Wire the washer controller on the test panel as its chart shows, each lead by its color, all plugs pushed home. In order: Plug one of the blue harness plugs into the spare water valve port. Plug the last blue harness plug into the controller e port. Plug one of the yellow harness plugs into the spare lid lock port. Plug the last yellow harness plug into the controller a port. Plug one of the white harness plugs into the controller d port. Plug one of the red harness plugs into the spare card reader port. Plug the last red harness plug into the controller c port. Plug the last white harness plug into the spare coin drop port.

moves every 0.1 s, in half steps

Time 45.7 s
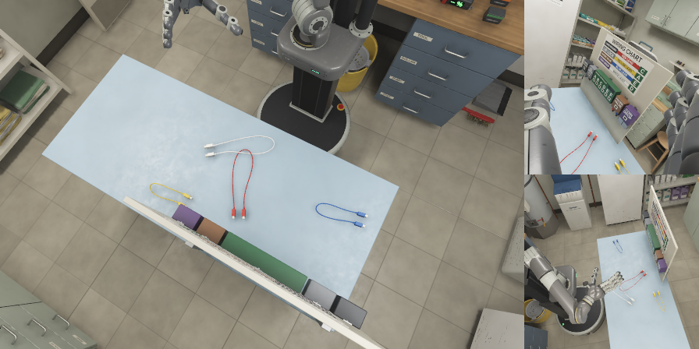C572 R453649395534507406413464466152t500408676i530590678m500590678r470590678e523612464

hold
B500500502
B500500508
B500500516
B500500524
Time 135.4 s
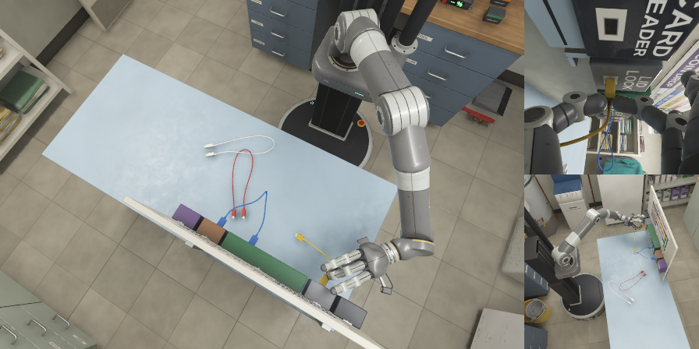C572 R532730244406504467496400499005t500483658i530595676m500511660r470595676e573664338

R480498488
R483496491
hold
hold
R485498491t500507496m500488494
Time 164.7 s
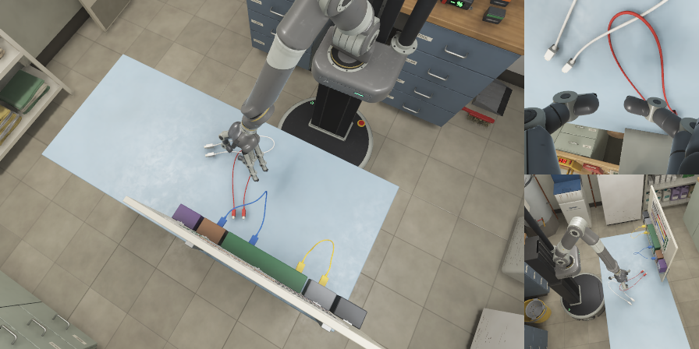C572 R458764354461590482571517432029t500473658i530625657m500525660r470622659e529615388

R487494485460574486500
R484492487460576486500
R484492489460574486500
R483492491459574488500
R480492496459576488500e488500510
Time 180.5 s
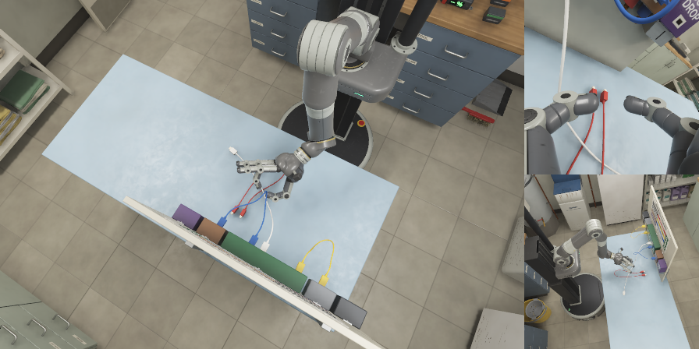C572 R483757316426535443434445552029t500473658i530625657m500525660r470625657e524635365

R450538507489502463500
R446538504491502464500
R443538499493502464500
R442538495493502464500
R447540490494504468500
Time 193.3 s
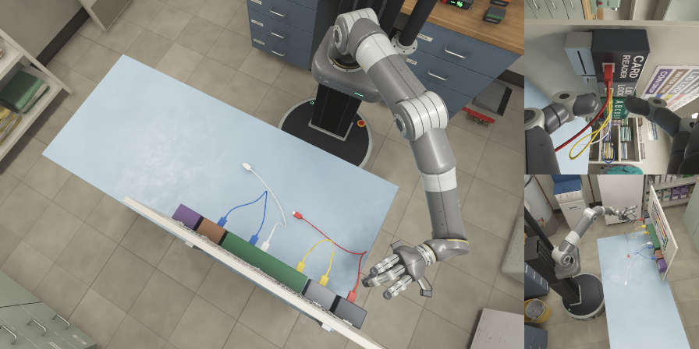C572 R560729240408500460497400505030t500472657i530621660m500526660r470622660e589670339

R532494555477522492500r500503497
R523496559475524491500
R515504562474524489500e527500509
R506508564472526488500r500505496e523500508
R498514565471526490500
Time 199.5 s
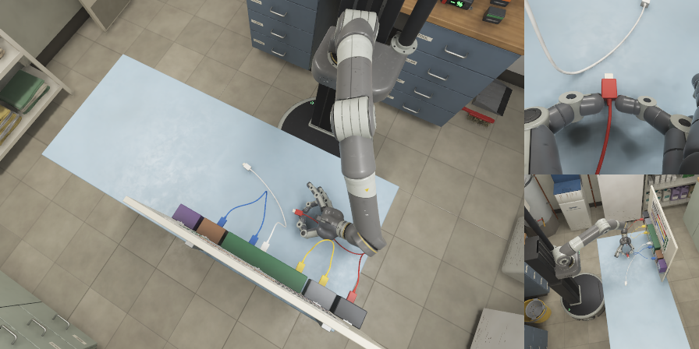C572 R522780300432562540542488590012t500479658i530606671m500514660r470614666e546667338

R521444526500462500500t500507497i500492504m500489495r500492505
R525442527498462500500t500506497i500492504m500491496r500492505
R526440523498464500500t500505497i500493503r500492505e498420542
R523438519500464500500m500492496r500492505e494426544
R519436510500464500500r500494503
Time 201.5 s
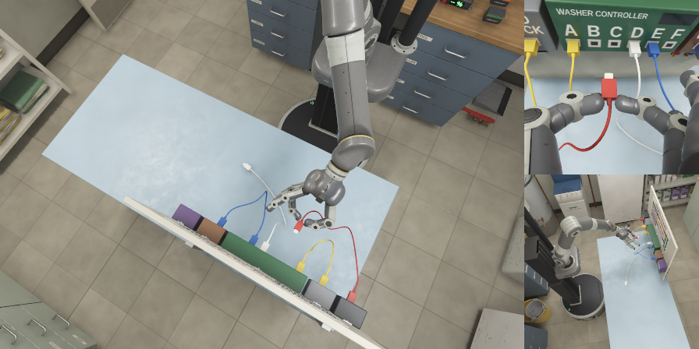C572 R513721282452563439419494558012t500479658i530595676m500514661r470595676e530611395

R439532448t500508495
R451542456
R471536468
R485526481
R493516493
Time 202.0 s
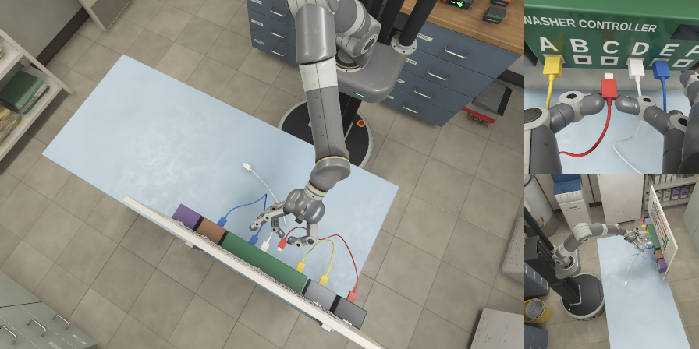C572 R502730271453563438417494556012t500479658i530595676m500514661r470595676e519621387

Rt500507497m500490495
Rt500505498m500493497
hold
Ri500501499r500501500
hold
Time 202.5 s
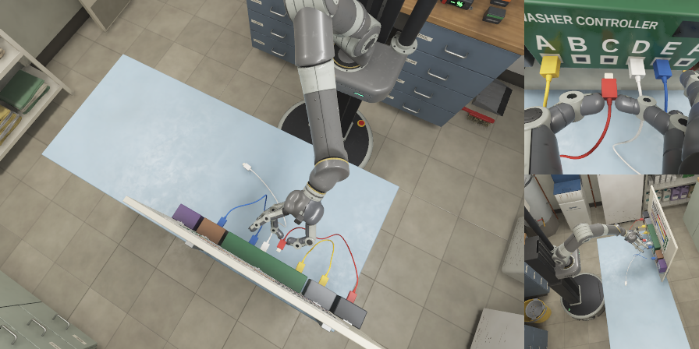C572 R501731271453563438418494556012t500479659i530595676m500514661r470595676e519621386

hold
Ri500502499r500501499
hold
R497498493
R492496486i500502499r500502499
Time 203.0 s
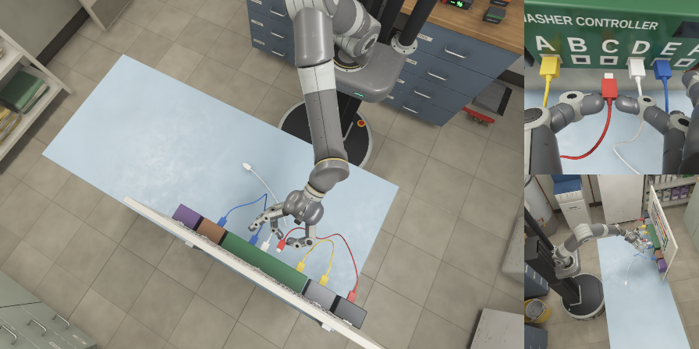C572 R501731271453563438418494556012t500479659i530596675m500514661r470596675e519621386

R489496482
R487496481
R489496484500500502500e489512492
R494500489
R497500493496500501500
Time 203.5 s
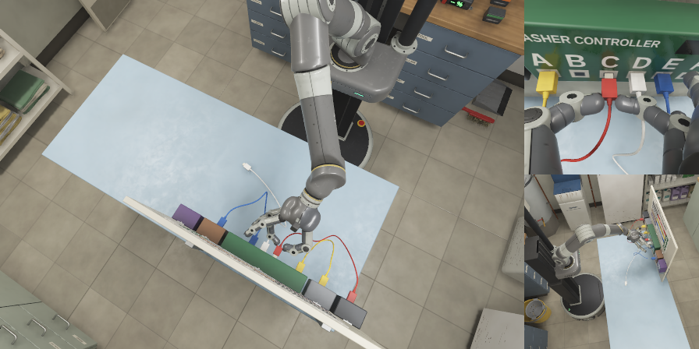C572 R498730266453563438418494556012t500479659i530598674m500514661r470598675e517624384

R499500496493500503500i500501500m500492496r500501500
R495500493495500503500t500506497i500500501m500491495r500500501
R492500490i500498501m500490495r500498501
R489502486t500508496m500488494
R487502483i500497501m500487493r500497501
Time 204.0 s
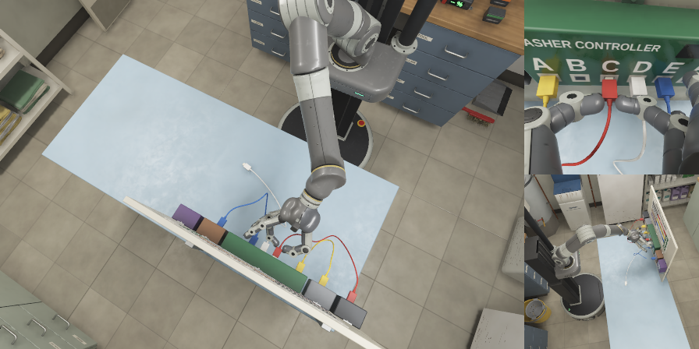C572 R498730265452560436418494556012t500479658i530596675m500515661r470597675e516625383

R485502483t500510495m500485492
R485502483t500511495m500483491
R487504483t500511494m500482490
Rt500512494i500499501m500481490r500498501
R488502488
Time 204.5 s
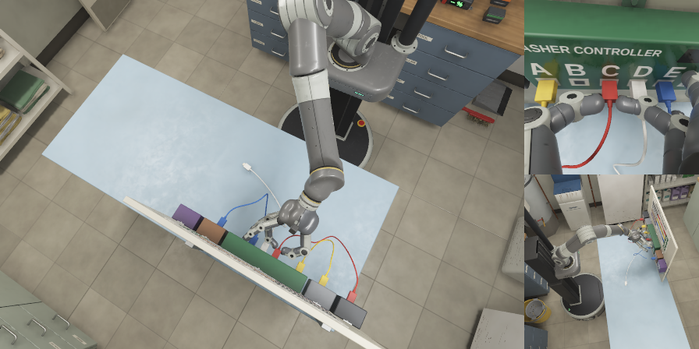C572 R497730264452560436418494556012t500479658i530596676m500515660r470596676e516626383

hold
hold
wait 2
Rt500511495i500501499m500483491r500502499
R490502490t500505497i500506497m500492495r500513493
R492502490t500497500i500516491m500505499r500517491
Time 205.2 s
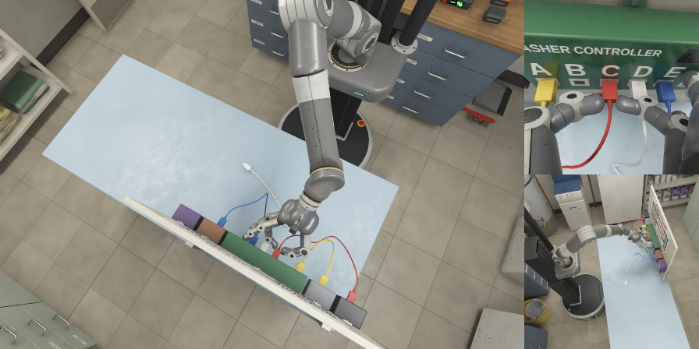C572 R497730264452560436418494556013t500479658i530599675m500515660r470602673e516626383

R493500493t500493501i500526484m500510500r500522486
R496498497t500492501i500523484m500511501r500518487
R503496505t500493501i500514489m500511502r500513489
R508490514t500497500m500510503
R512480521500502500500t500500499i500504496m500506502r500504497
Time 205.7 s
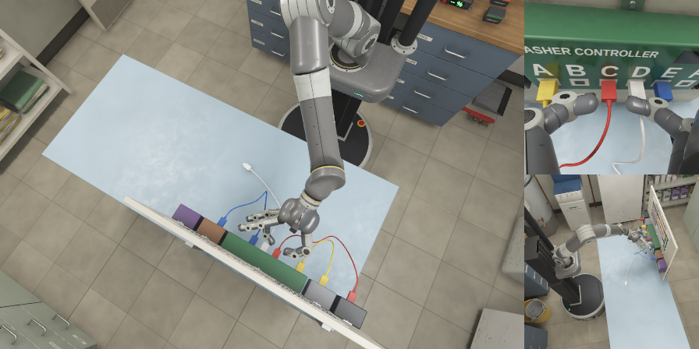C572 R497728265451560436418494557033t500472658i530622660m500528660r470623657e517624384

R512470535504504503500t500501500m500499501r500502499
R507462546505508507500i500504496m500497499
R497462560508516512500m500496499
R486464571511524514500i500503497e546466525
R479466577513528517500e543472520
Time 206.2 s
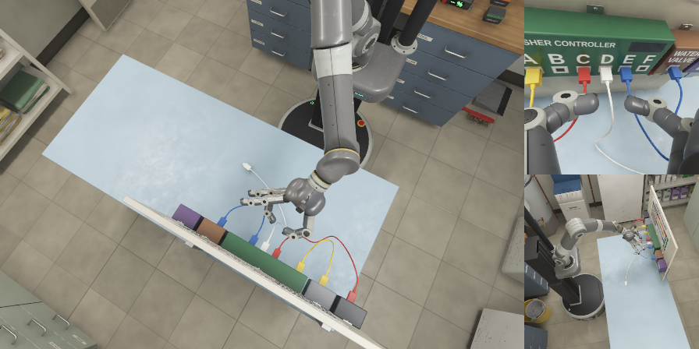C572 R497718281438558448428483567029t500473658i530621660m500525660r470625657e528614391

R474470583513530519500e540478514
R472474584510534520500
R472478582508536520500i500503497
R474482581507534518500
R474484581505536517500
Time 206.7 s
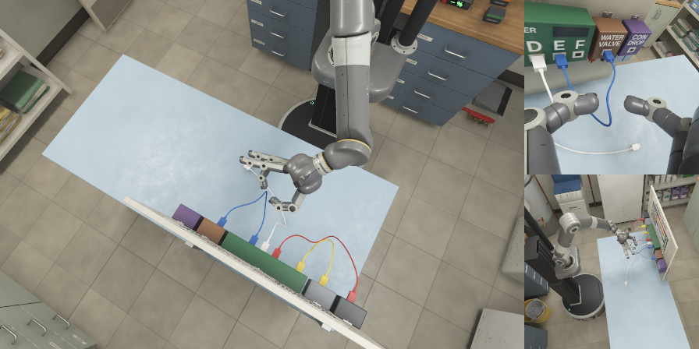C572 R489711305417549473454467583029t500473658i530620661m500525660r470625657e537609394

R475492579503538517500i500503497
R476500575501538516500
R474510570497538516500i500503497
R475520568495538513500i500503497
R477530565494538511500i500506494e484526458
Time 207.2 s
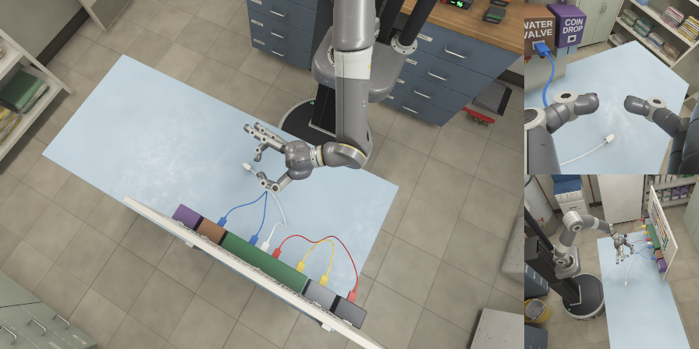C572 R483713325407537503489466594029t500473658i530617663m500525660r470625657e539612388

R479540559491538506500
R478552553489538504500
R481562547487536502500
R484572542486536499500
R483580537486534497500e468546453
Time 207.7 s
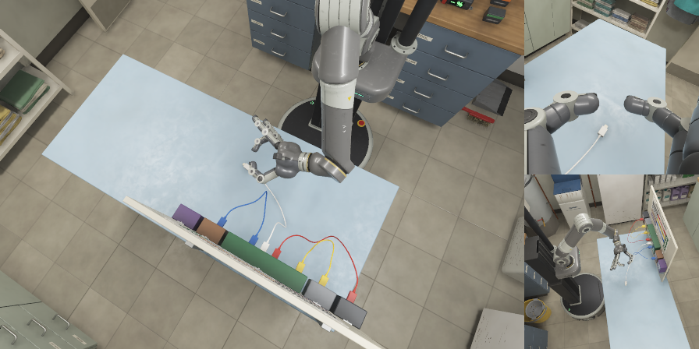C572 R478730339412538530523478595029t500473658i530619662m500525660r470625657e534621376

R484586530485534493500e461550458
R485592526483534491500e460552462
R488598518484530489500e458554465
R490602512484528487500e455556471
R490604508485528485500e451558478
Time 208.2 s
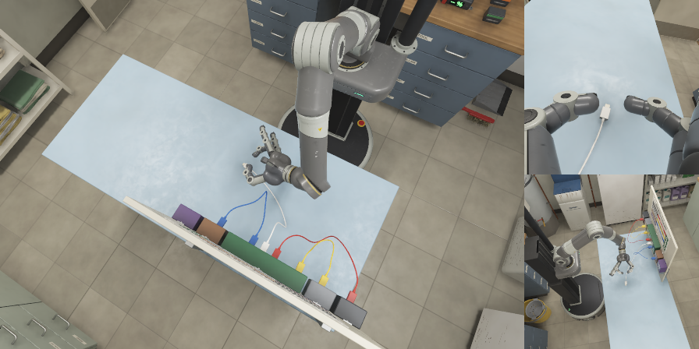C572 R474757345428551548549488586029t500473658i530619662m500525660r470625657e523636365

R491602506485526483500e450558484
R491592506487520485500e455554489
R491576504490514490500
R493554505493508493500
R495532503
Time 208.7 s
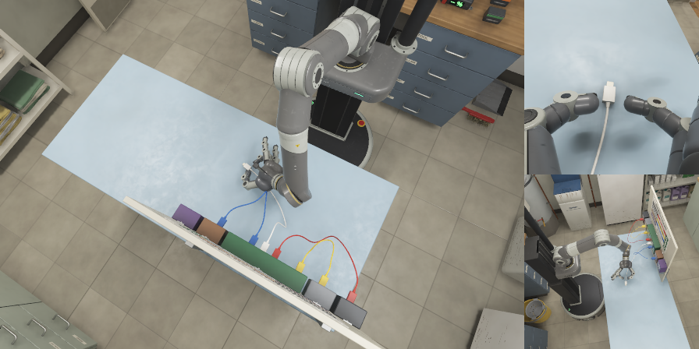C572 R472778346442561553561490578029t500473658i530619662m500525660r470625657e513650361

R498514502
R500504502
hold
hold
R500508498502502498500
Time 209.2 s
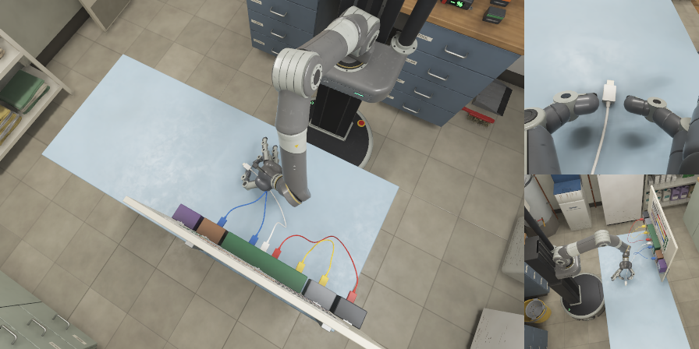C572 R472779347442562553561490579029t500473658i530619662m500525660r470625657e512651360

R500518500505502497500
R495528505505502495500
R490532508505502497500
R490526508
R495518505500500498500e487516502
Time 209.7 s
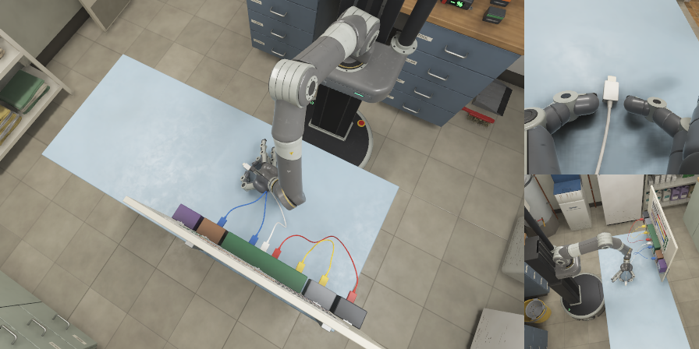C572 R470786348444561556562485577029t500473658i530619662m500525660r470625657e510658358

R497508504
hold
hold
R500504502t500505500m500495500
R499506504
Rm500495500
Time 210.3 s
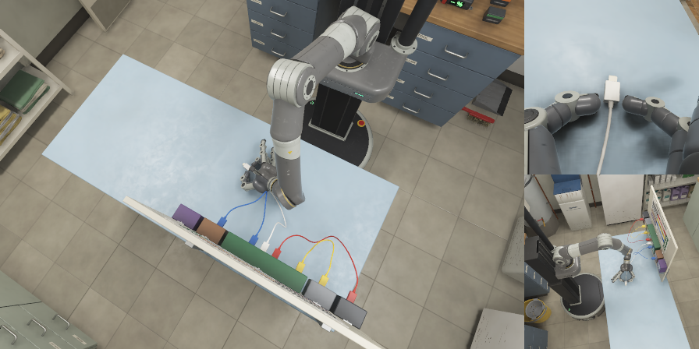C572 R470787348444562556562486577023t500475658i530619662m500522660r470625657e508659359

Rt500503500m500495500
Rt500503500m500495500
Rt500503500m500495500
Rt500504500m500495500
Rt500499500m500499500
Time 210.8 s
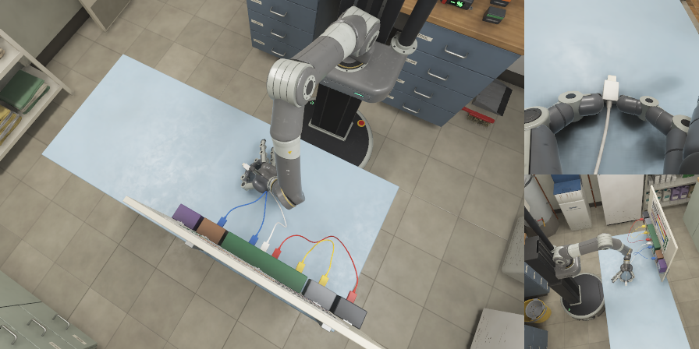C572 R470787348444562556562486577015t500478658i530619662m500516661r470625657e508659359

Rt500502499i500505496m500495497r500499501
R502498502t500506496i500502499m500489493r500495504
R500490502t500511494i500498502m500482489r500492507
R498476500500496500500i500492506m500484491r500492507
R498462500500492500500t500507496m500490495r500492506
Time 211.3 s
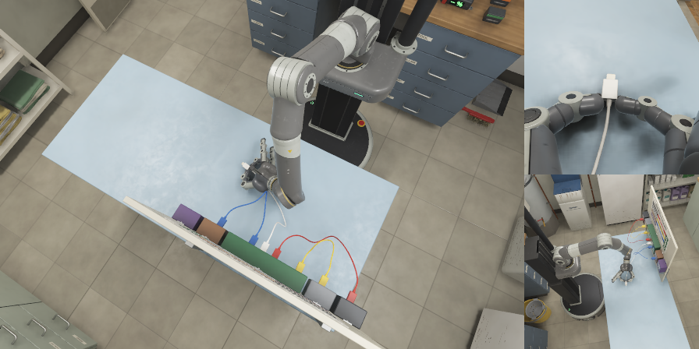C572 R470785348444562555561486578012t500478658i530618663m500514659r470619662e509656360

R496454497500484500500t500505497i500492506m500493497r500492506
R493450497498478500500i500492505r500492506e505450529
R491450494498472500500i500492505r500492505e503444537
R489450494498466500500i500494504r500494504e504442542
R487452493496462499500i500493504m500492496r500498501
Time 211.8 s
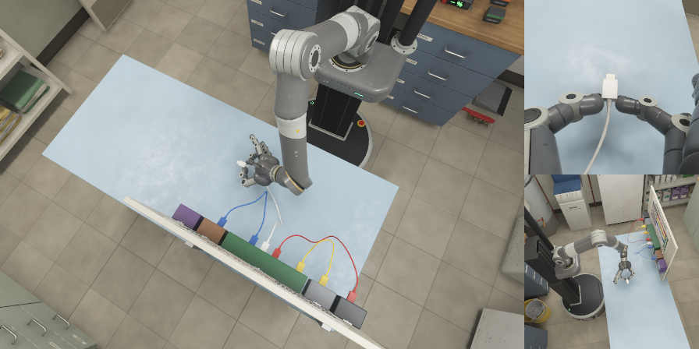C572 R468771347433563540541487590012t500479658i530606671m500514659r470606671e511642368

R487452491496462499500t500507496m500490495r500497502
R487452491498464500500t500508496i500497501m500488494
R488452488498464500500t500509495i500498501m500486493
R486454487496462499500t500510494i500497501m500485491r500499500
R484454487496462499500t500512493i500496502m500483490e504452564
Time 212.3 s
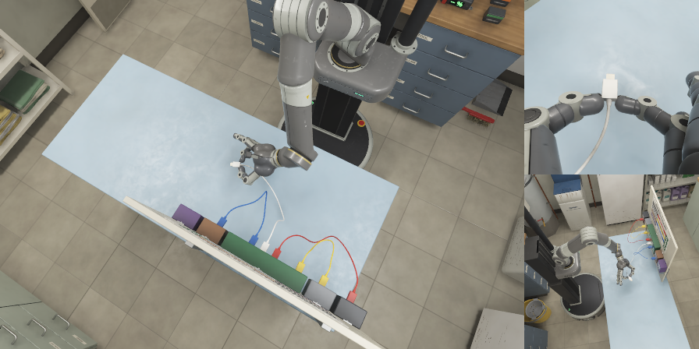C572 R464758343424564512506489599012t500479658i530600674m500514660r470603673e514627382

R483454484496462499500t500511493m500484490
R483456482496462499500t500513493i500497501m500482490r500497501
R483458481496462497500r500495502
R482458478496462497500
R480458478496464499500i500499500m500482490r500495502
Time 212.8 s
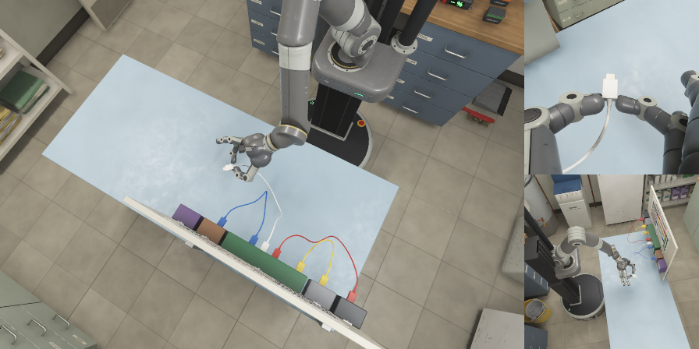C572 R459746337426565482470492595012t500479658i530595676m500515660r470599674e517616399

R480460476496462499500
R480462476494462499500t500511494m500483491r500497502
R479464474494462497500m500484491r500498501e501486557
R477466469496462497500
R474468466496462499500
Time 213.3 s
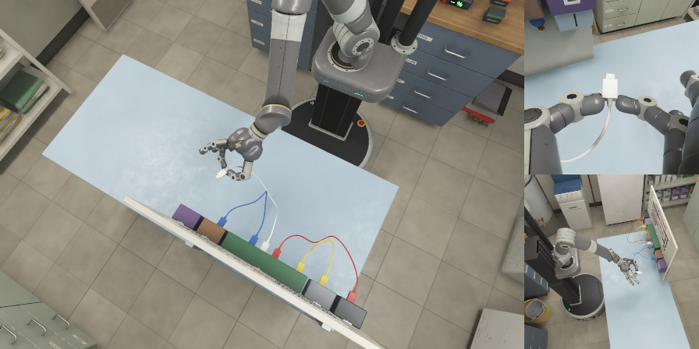C572 R454736329438564456439495579012t500479658i530595676m500515660r470595676e519611413

R473474462494462499500t500510495m500485492
R469478459494462497500
R465480450496468497500
R460484442496474499500
R463490436496482499500t500508495m500488493
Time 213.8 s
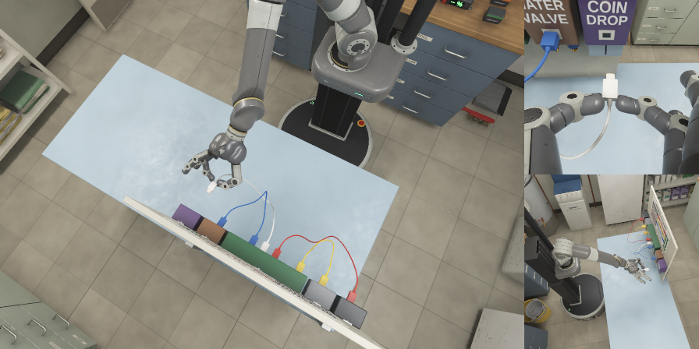C572 R446730316455564437417497556012t500479658i530595676m500515660r470594676e509616422

R465496440496490499500t500509495m500486493
R474500454498496500500m500486492
R483502470
R490500486
Rt500507496i500499501m500490495r500499500
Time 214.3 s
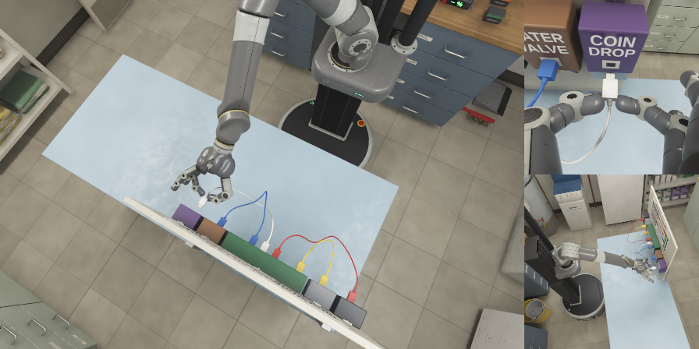C572 R440730306459563434415498552012t500479658i530595676m500515661r470594676e503621417

R500500500t500505497m500494497
hold
Rr500501500
Rm500493497
hold
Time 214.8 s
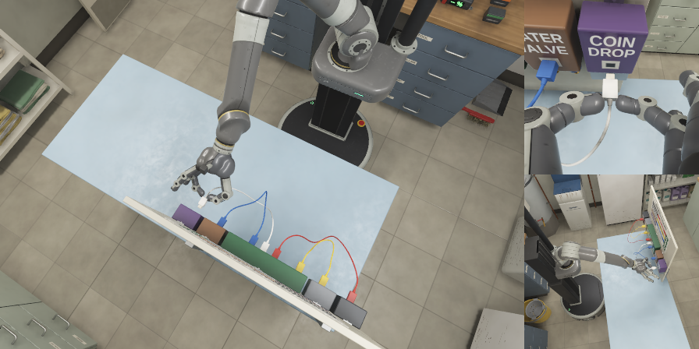C572 R440730306458563434415498552012t500479658i530594677m500515661r470594676e503621417

hold
hold
R497500493
R492502486498502502500
R489502482
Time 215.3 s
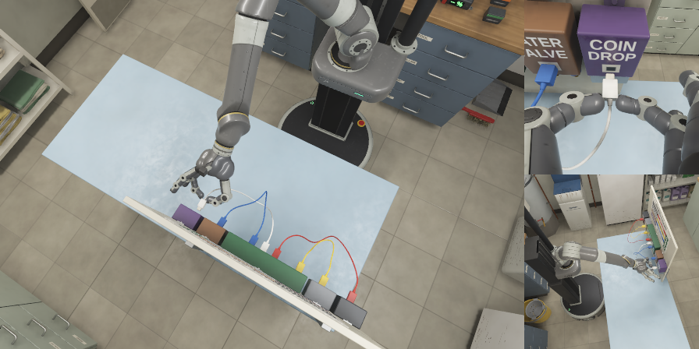C572 R439730304458562434415498553012t500479658i530594677m500515661r470595676e502622416

R487500481500502502500
R489498482
R491500484
R491500482i500501499m500491495
R492500480t500507497m500489494
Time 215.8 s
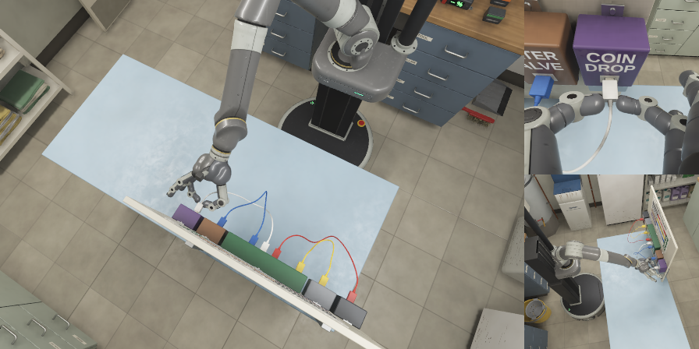C572 R436730300457562434416498553013t500479657i530594677m500515660r470595676e502623412

R492502478t500508496m500486493
R492504480t500511495m500482492
R491504482t500512494m500479489
Rt500513494
Rm500478489
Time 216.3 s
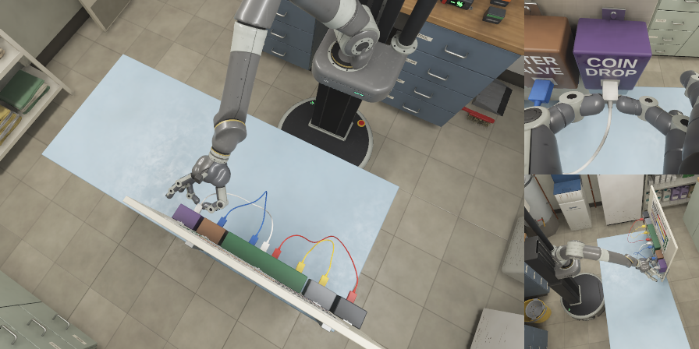C572 R436730299457562434416498553013t500479657i530595676m500516659r470595676e502624410

hold
hold
hold
hold
hold
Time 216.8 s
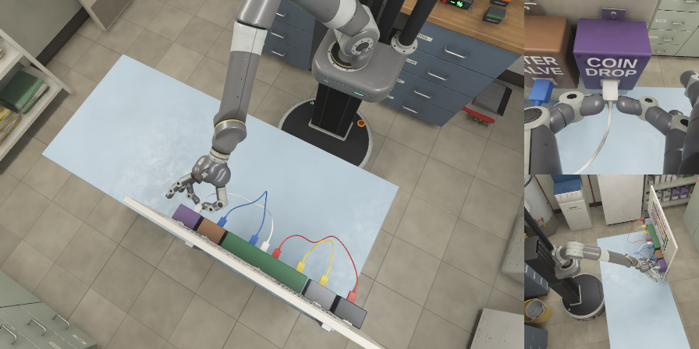C572 R436730299457562434416498553013t500479657i530595676m500516659r470595676e502624410

Rt500510495m500483492
Rt500503499m500494498
Rt500499500m500501500
Rt500498500m500502500
Rt500496501m500503501
Rt500495501m500504501
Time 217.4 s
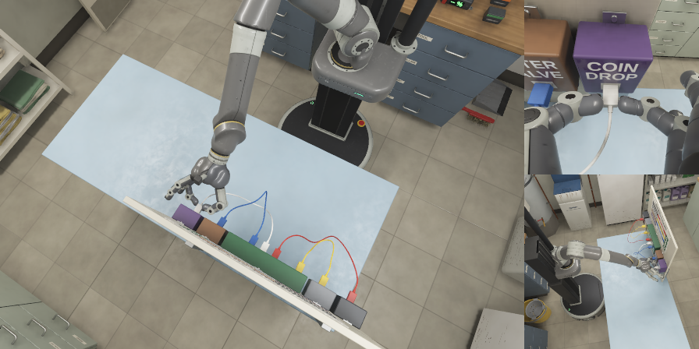C572 R435730297457562434415498553017t500478657i530595676m500518659r470595676e502624410

Rt500493502i500514493m500508501r500515492
Rt500496500i500517491m500508501r500520489
Rt500498500i500521488m500505501r500524485
Ri500518488m500501500r500516489
Ri500513490r500511491
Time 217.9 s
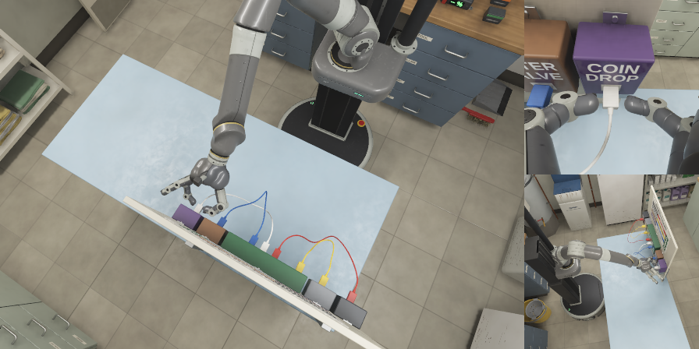C572 R435730297457562434415498553030t500472658i530617664m500526660r470618663e502624409

R502500502i500507494
R503500505i500504496
R503498507i500504496r500504496
R504496509
R507492516i500503497
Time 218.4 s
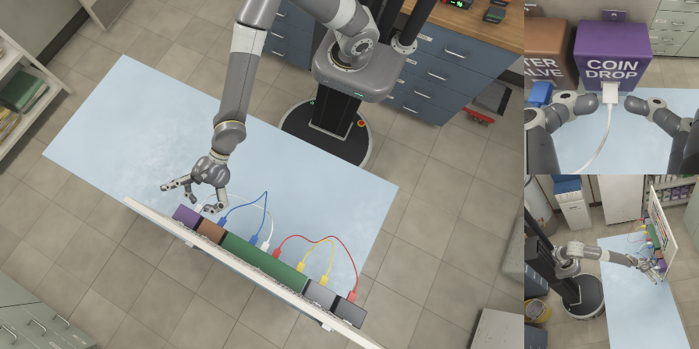C572 R436730299457562434415497553029t500472658i530621660m500525660r470621660e502623411

R514484523
R522472535r500503497
R528462544i500503497
R534456555
R539452562
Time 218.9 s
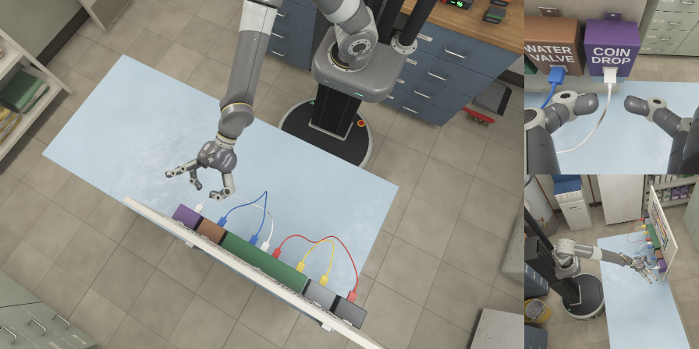C572 R443721309456562434416497554029t500472658i530620661m500525660r470620661e510615421

R539456562i500503497r500503497
R535462560e552470557
R530468555i500503497e551474551
R527472548i500506494r500503497e544480545
R526476544e538486544
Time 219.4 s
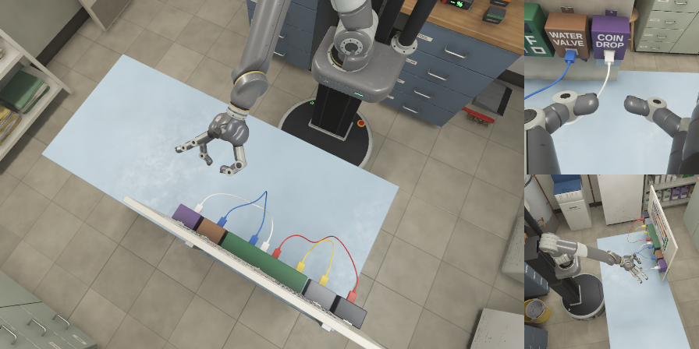C572 R452711325456562435416497554029t500472658i530618663m500525660r470619662e525607435

R520482536r500503497e529490538
R513488527r500506494e521496530
R508494514e511498518
R503498505
hold
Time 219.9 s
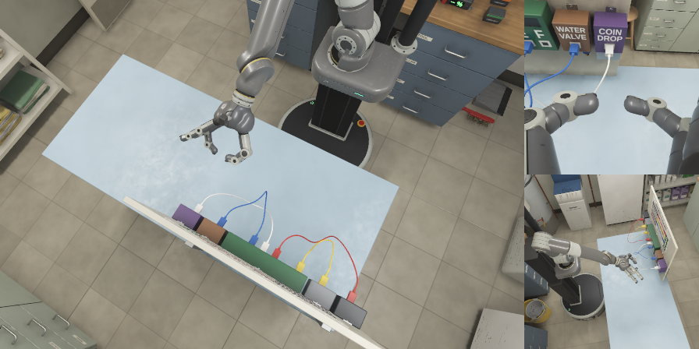C572 R456708331457562435416497554029t500472658i530619662m500525660r470619662e531605441

hold
hold
hold
hold
hold
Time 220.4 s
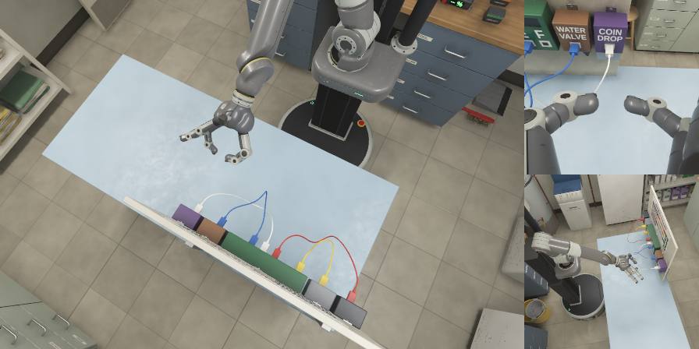C572 R456708331457562434415498553029t500472658i530619662m500525660r470619662e530605441

hold
hold
hold
hold
hold
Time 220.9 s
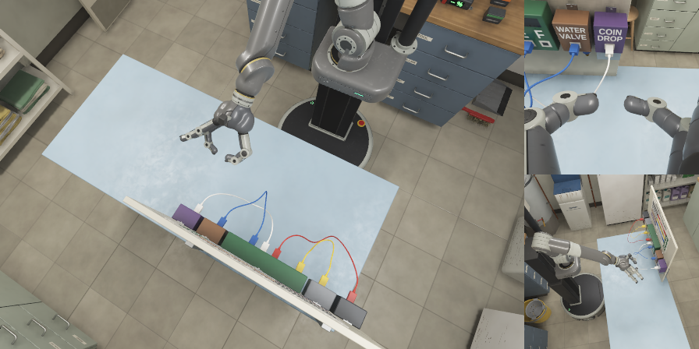C572 R456708331457562434415498553029t500472658i530619662m500525660r470619662e530605441

done
